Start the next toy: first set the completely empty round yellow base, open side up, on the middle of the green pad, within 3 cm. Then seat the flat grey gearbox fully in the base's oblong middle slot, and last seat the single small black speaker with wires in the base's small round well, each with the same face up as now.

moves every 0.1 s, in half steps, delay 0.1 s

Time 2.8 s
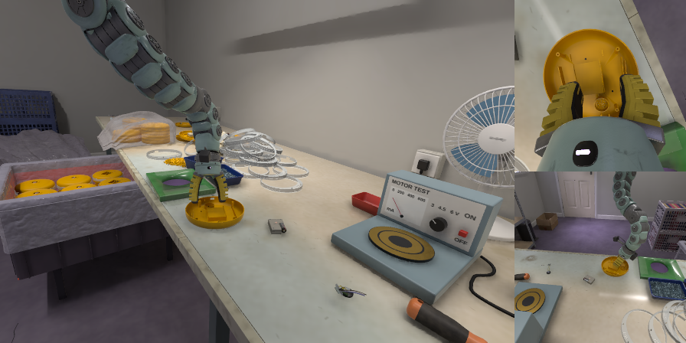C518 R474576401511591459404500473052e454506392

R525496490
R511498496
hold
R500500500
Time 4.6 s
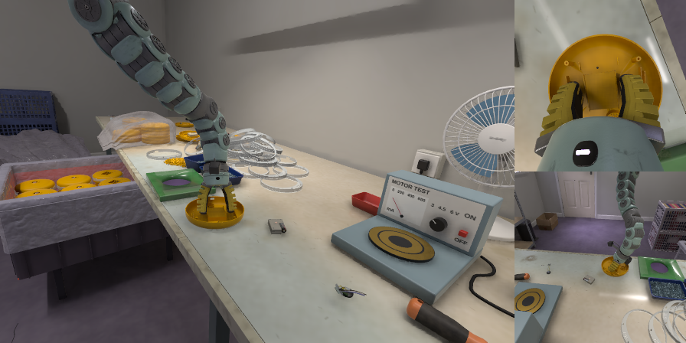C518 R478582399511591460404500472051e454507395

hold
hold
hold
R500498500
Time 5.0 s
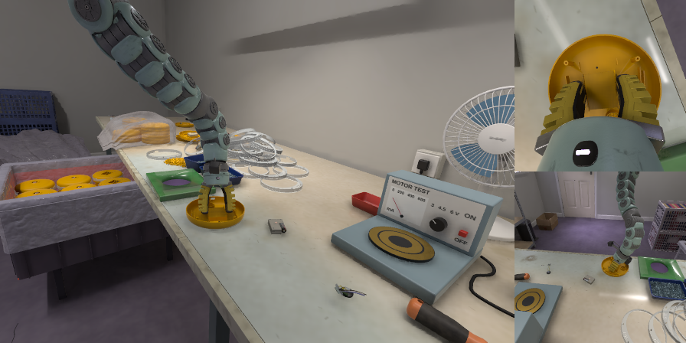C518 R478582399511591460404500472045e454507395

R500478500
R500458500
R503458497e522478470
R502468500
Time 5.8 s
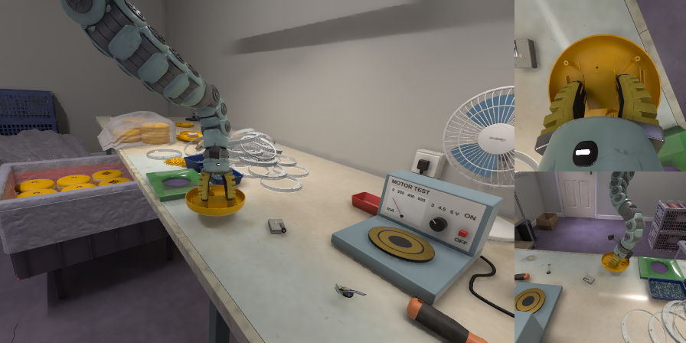C518 R478573399511591460404500472045e458504389

hold
hold
R501498502
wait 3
R487492520500494500500
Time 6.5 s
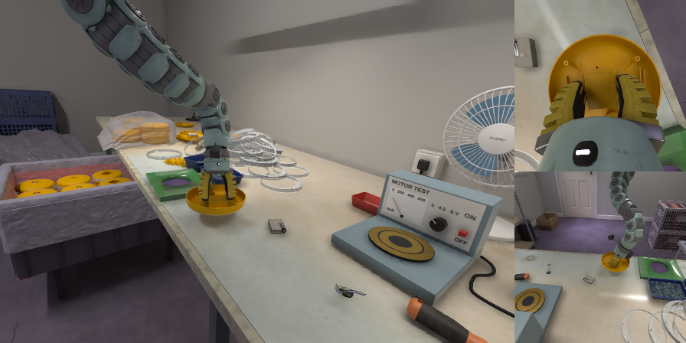C518 R478572399511591460404500472045e458503389

R476480541500488500500
R463470561500480500500
R456466572500476500500
R451464577500476500500
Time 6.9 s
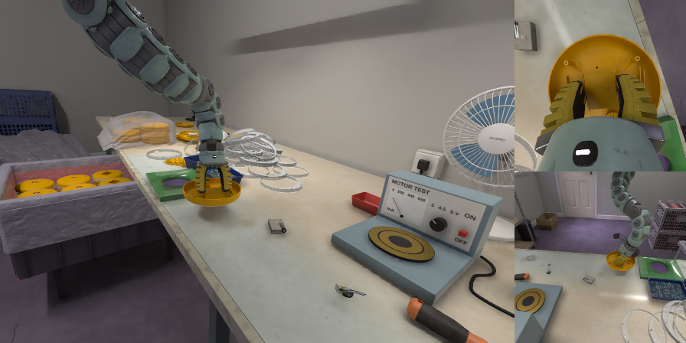C518 R472568409516591462408500462045e454502395

R448464580500476502500
R445464577498476501500
R441462574498476500500
R442462572500474500500
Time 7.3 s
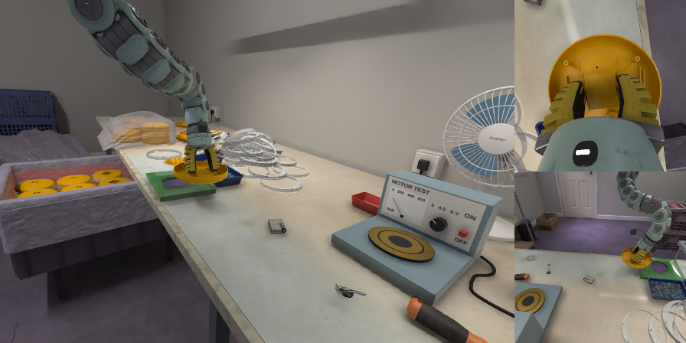C518 R461559427522591465416500445045e446499408

R440464570500476500500
R438466570500476500500
R437466565500476500500e446466555
R446470555500480500500e450460548
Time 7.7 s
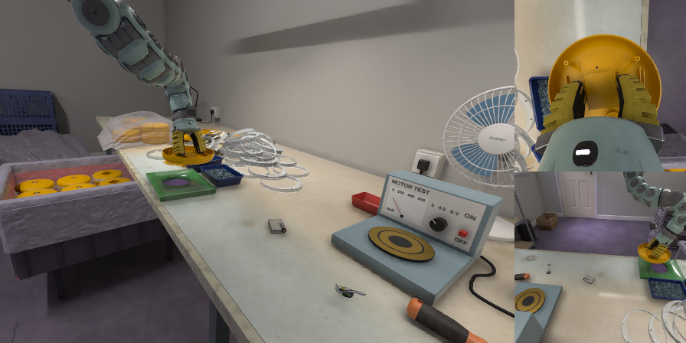C518 R447552442529591470428499431045e434493420

R457474543500484500500e452466536
R468482531500488500500
R476488521500492500500
R489494510
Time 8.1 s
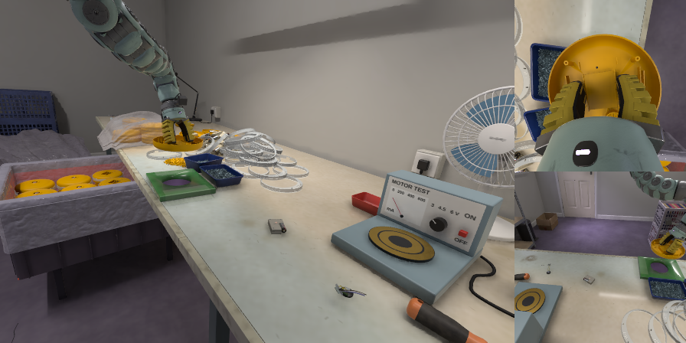C518 R439547451532591473436499423045e425488427

Re491490504
R500500500
hold
hold
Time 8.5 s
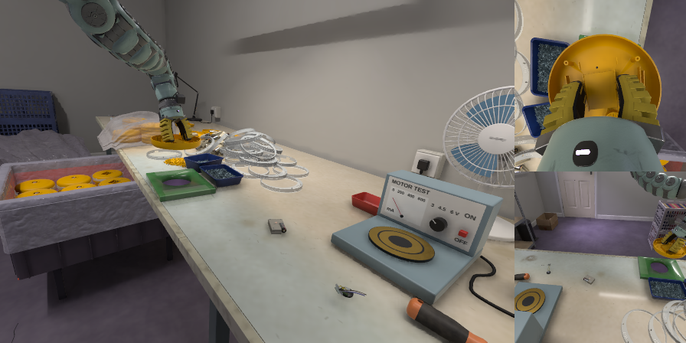C518 R438546451532591473437499423045e425487427

hold
hold
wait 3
R500504500
R500516500
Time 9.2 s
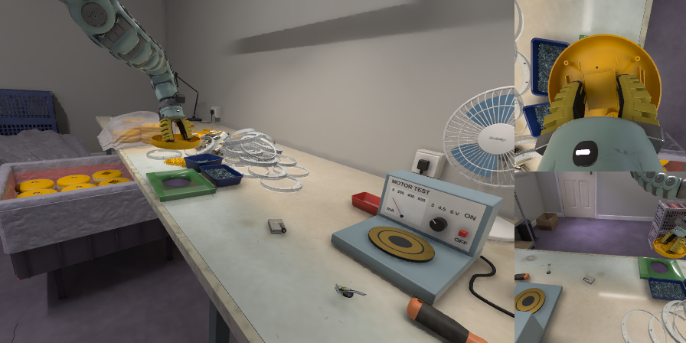C518 R438547451532591473437499423045e424487427

R500530500e496524499
R498544500e499542498
R503548497e503548497
R500544500e502546499
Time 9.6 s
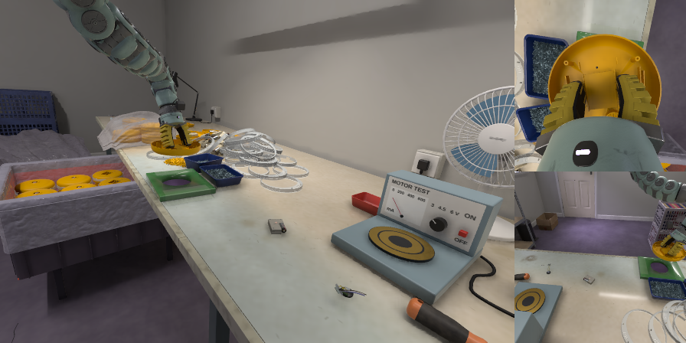C518 R438554451532591473437499423045e423494427

R500536502e500538500
R500536500e500536498
R500540500e503542497
R502542499e502544499
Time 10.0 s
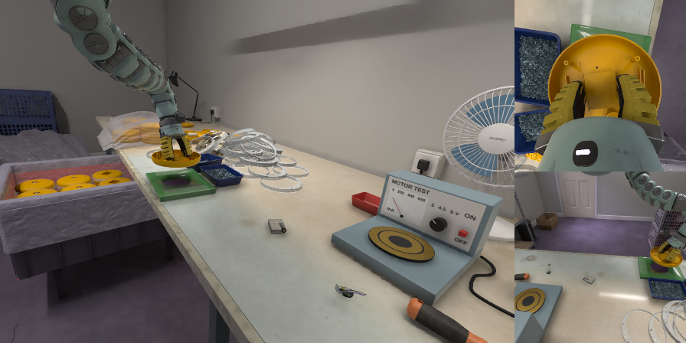C518 R438563451532591473437499423045e424504427

R500540502e500542500
R500532502e504540499
R500518500e509528498
Re504510499
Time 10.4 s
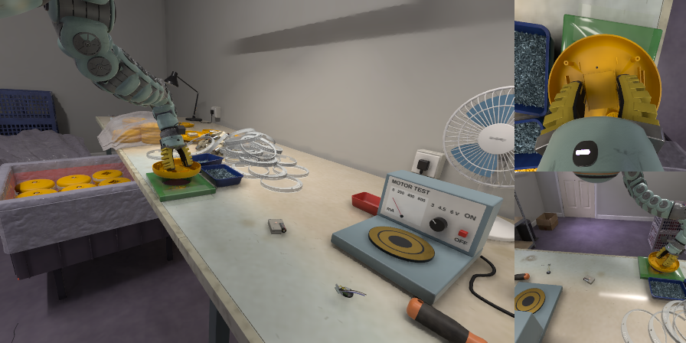C518 R438571451532591473437499423045e425512427

R500500502e498498500
Re494494499
hold
hold
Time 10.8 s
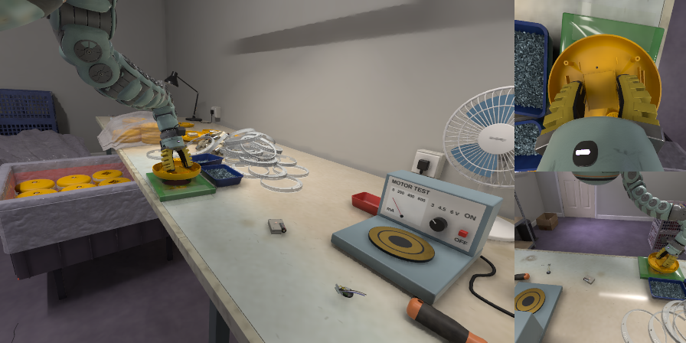C518 R438571451532591473437499423045e424511427

hold
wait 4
R500502500
R500514500
R498524500e478502505
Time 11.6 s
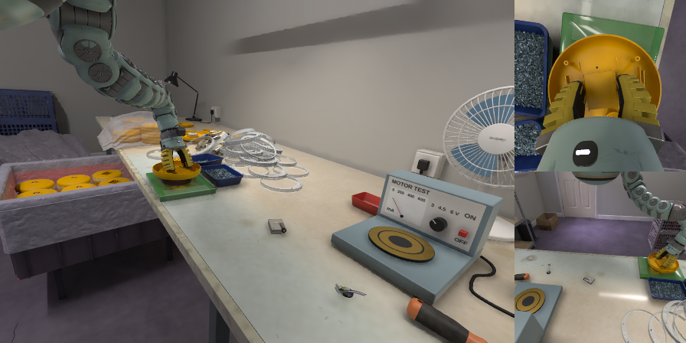C518 R438572451532591473437499423045e423512427

R499522498e479498501
R500516500
R502512500
R498510501
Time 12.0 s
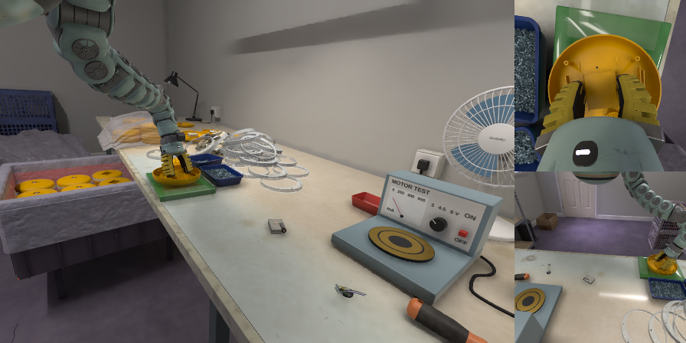C518 R438576451532591473437499423045e420512429

hold
hold
hold
hold
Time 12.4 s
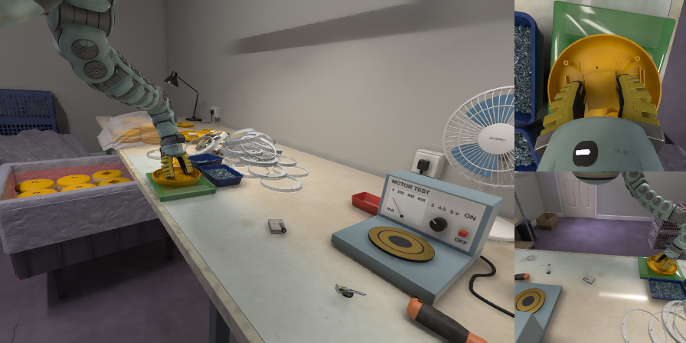C518 R438577451532591473437499423045e419512429

R502502500500500500510
R502502500500500500507
hold
hold
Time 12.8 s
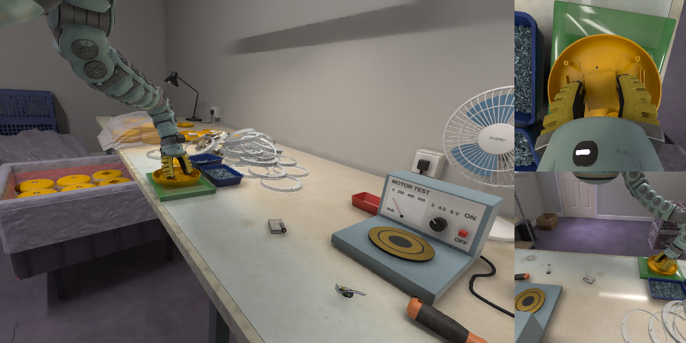C518 R438577452532591473437499423052e419512429

R500496498
R500476498e506486493
R507458496500502500494e516476492
R532464487501510502500e554482480
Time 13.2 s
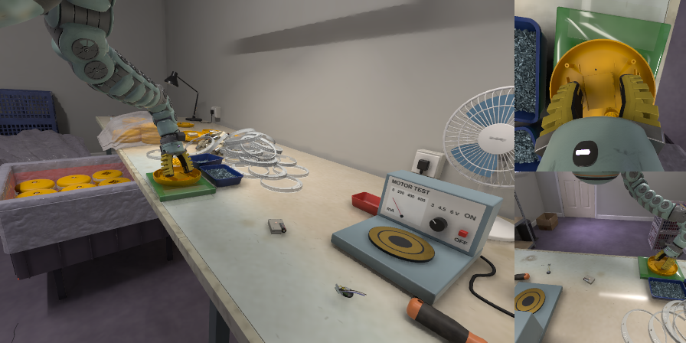C518 R438572451532591473436500423048e421509427

R565482470503516505500e591492470
R588496457502522507500e608498462
R594502450502524507500
R595504447504526507500
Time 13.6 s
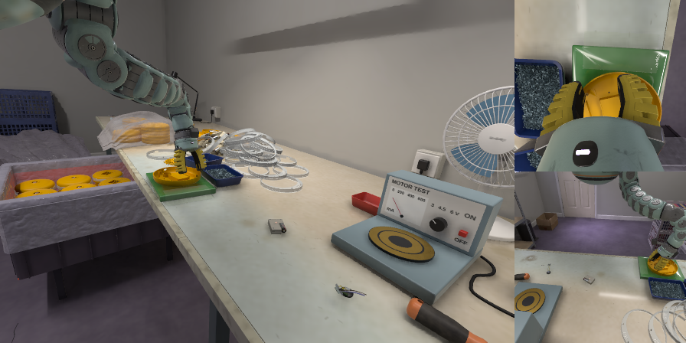C518 R455570443524593472426499433048e442508420

R595506445504526507500
R595506445505526505500e578516440
R592504444507524504500
R595504438507526504500
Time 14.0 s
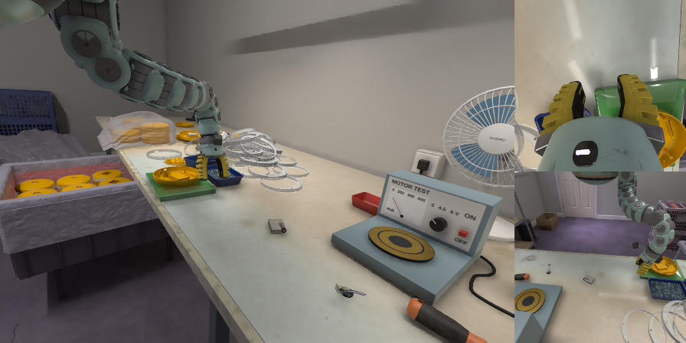C518 R475571431515595472415498448048e459509408

R594506432505526503500
R587504436508524502500
R584504434508522502500
R584502432506522499500
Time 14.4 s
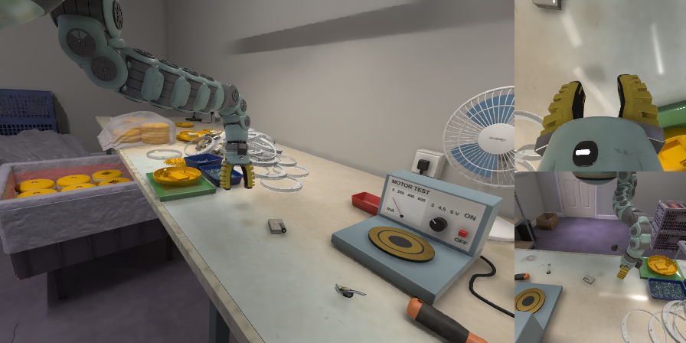C518 R495572416507596474406498465048e469508398

R583502429506524499500
R578502430506524499500e537512468
R576504432507522498500e544520461
R576504438508520494500e542508479
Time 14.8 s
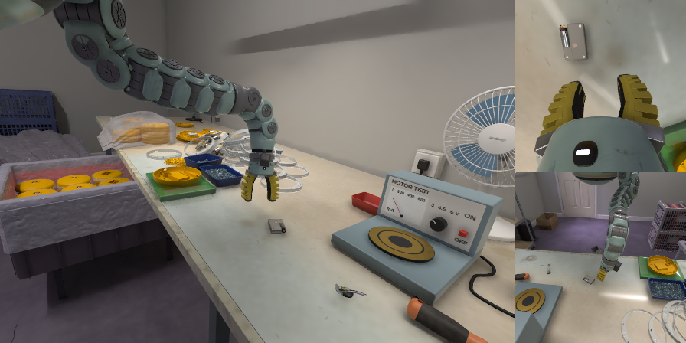C518 R510574402502597477402498481048e476510393

R564508447505518495500e532492504
R530518470e519494515
R509522490
R501514496
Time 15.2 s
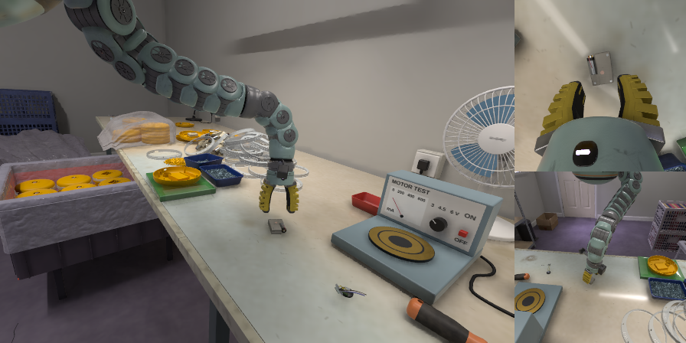C518 R518577394502598479401500489048e481509395

R501504502500500498500
hold
hold
R499510494500498500500
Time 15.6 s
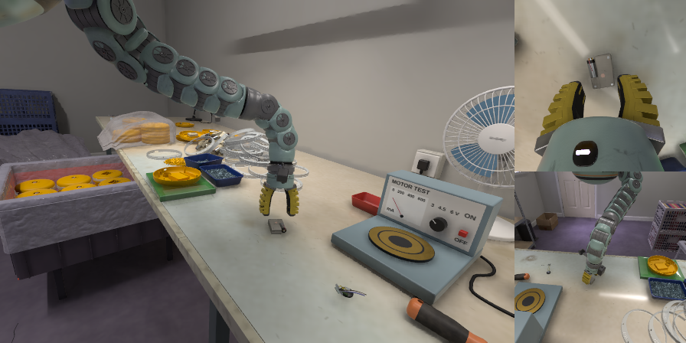C518 R519577394503598479401500489048e481509395

R501520488500494500500
R499522485
R499520494
R500518500
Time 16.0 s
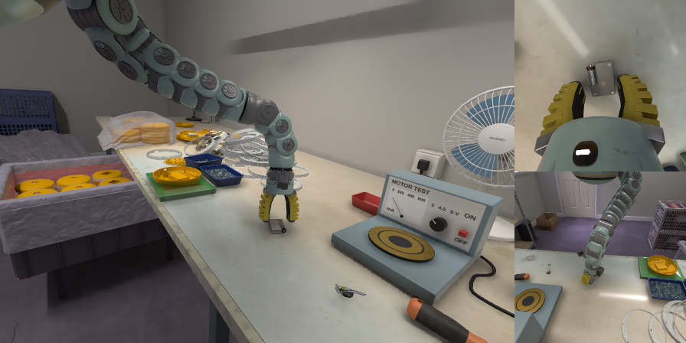C518 R518582392503598479401500487048e482511395

R502514500
R500508500
hold
hold
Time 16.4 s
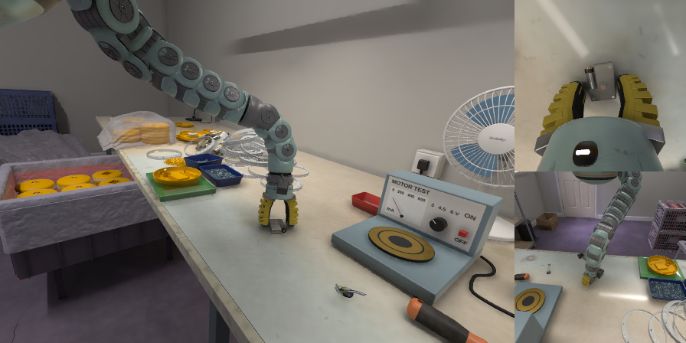C518 R518584392503598479401500486048e482511396

R500500500500500500485
hold
hold
hold
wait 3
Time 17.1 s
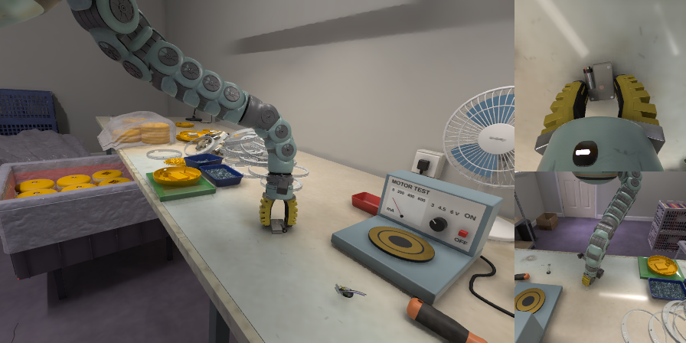C518 R519584392503598479401500486038e482511396

hold
R500492500
R500476500
R500464500e492486492
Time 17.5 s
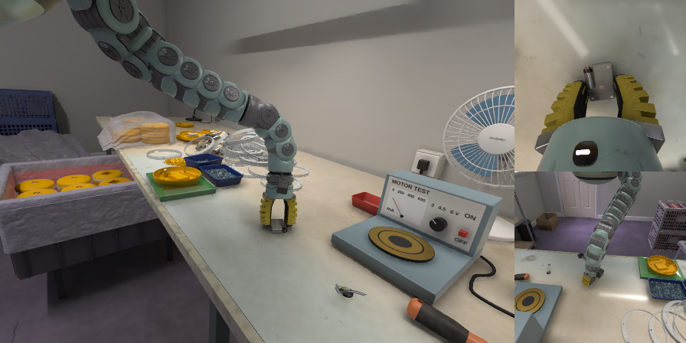C518 R519582392503598479401500487038e481511395

R498460500
R500462500501500502500
R500472500e502492482
R500484500
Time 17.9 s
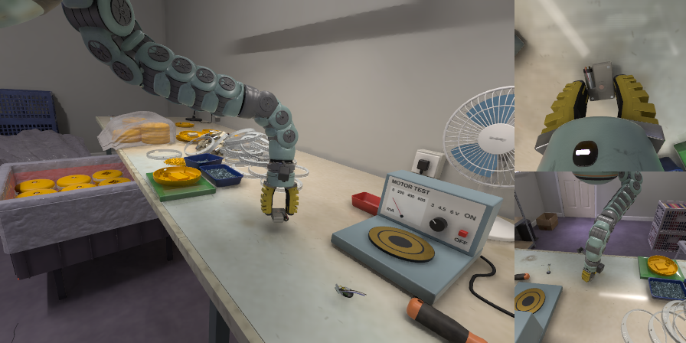C518 R519574392503598480401500486038e480508392

hold
hold
R500498500
R500498500
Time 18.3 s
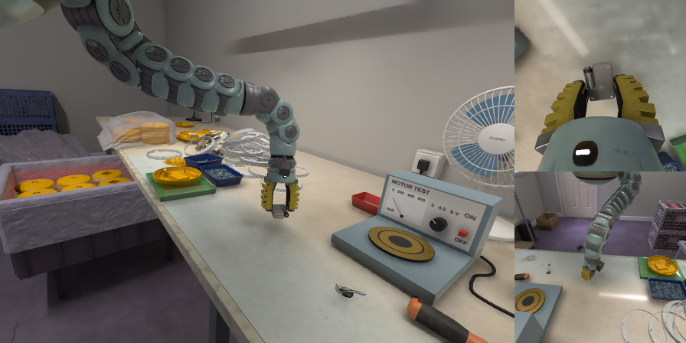C518 R519573392502598480401500486038e480508390

hold
R492500508500508500500
R477500519498520500500e490510491
R464498529498530500500e488512489
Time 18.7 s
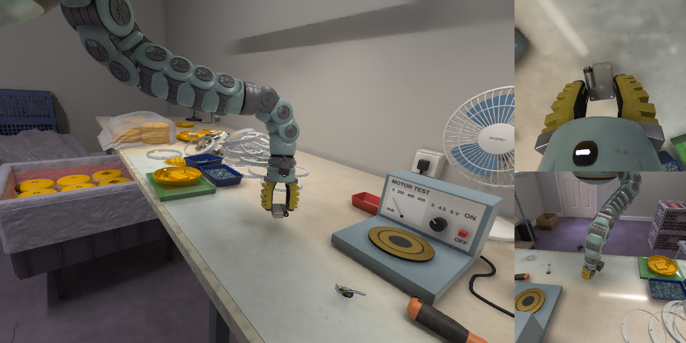C518 R517572394502598480400501493038e479508390

R458500531500536502500e487508495
R457500535501538502500e489502504
R457500535501538502500e491502504
R457498535500538502500
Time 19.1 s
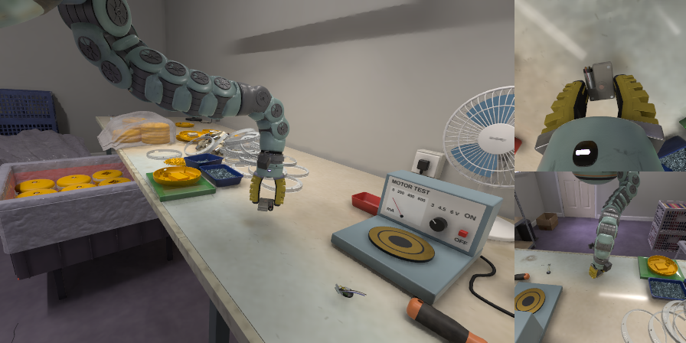C518 R508572400497598480401500517038e477510389

R457498535500538502500
R456498537500536502500
R457498535500536500500
R457500533500538500500
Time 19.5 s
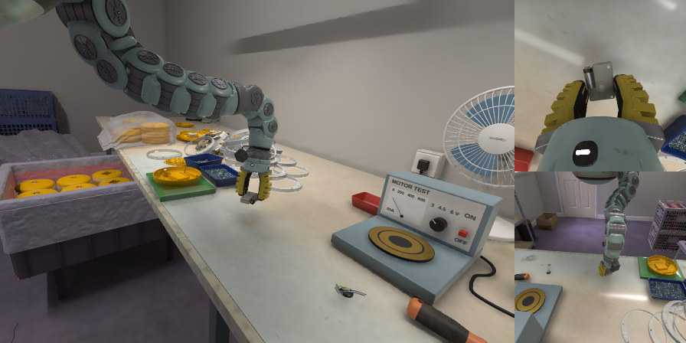C518 R499571408491598481410500544038e475510391

R455500533500538502500
R455498534501538502500
R457498533500538500500
R457498533500538500500
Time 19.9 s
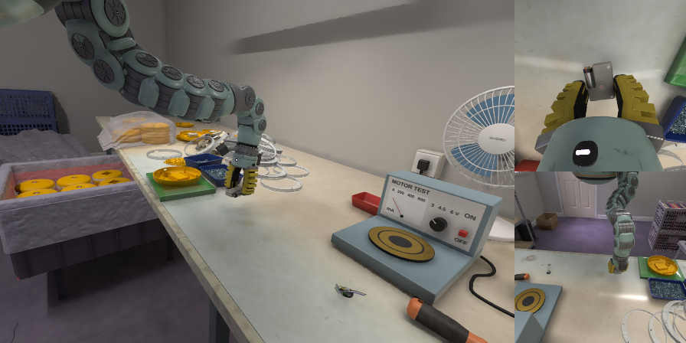C518 R489571416486598485426500567038e473512392

R457498535501538502500
R457498535501538502500e490502506
R457498533500538500500e490498508
R457498533500538500500
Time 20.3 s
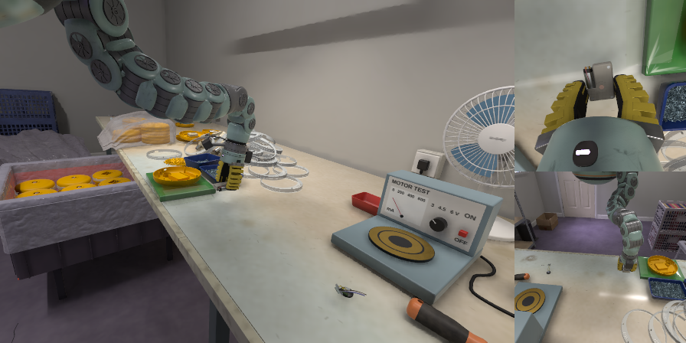C518 R479571423482598490448500586038e470512393

R455500533500536500500
R456500531500536502500e488502507
R456498531500538502500e488500507
R458498531500538500500e486504507
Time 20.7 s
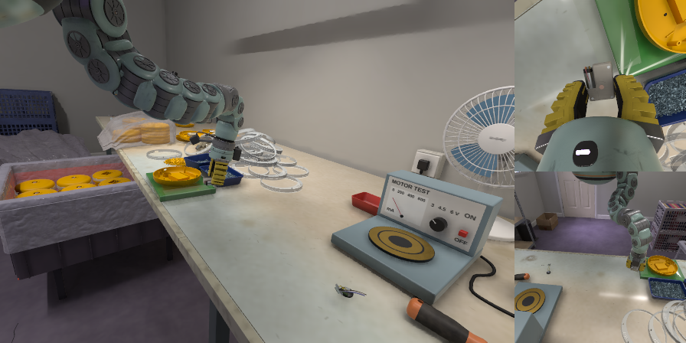C518 R469571431480598495478500598038e467513395

R458498531502538500500
R458498531500538500500
R460498530500538502500
R458498531501536502500
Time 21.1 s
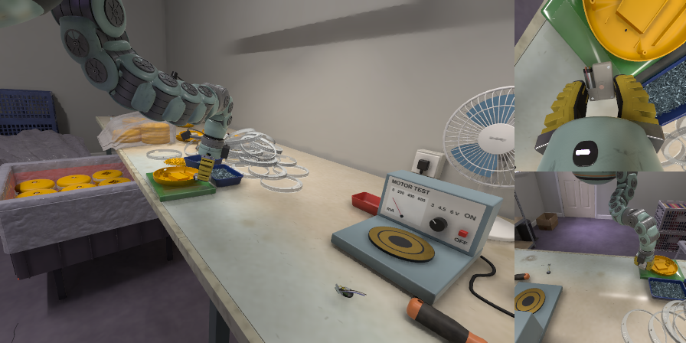C518 R460570437480598500503500600038e464515397

R458498529502538500500
R458498529500538500500
R459498527500538500500
R459498527500536500500
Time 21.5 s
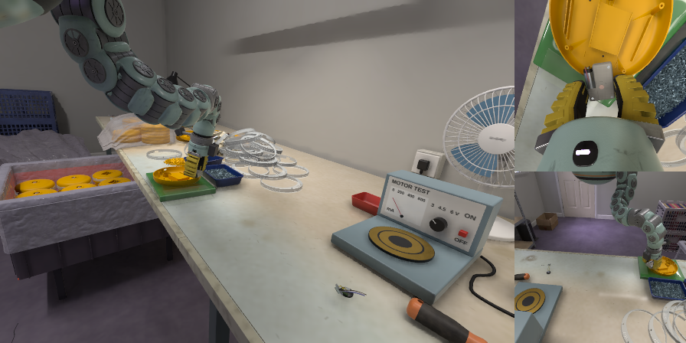C518 R451570443481598506531500595038e459517400

R459498525500536502500
R461500526500536500500
R463504524500534500500
R471510518500526500500
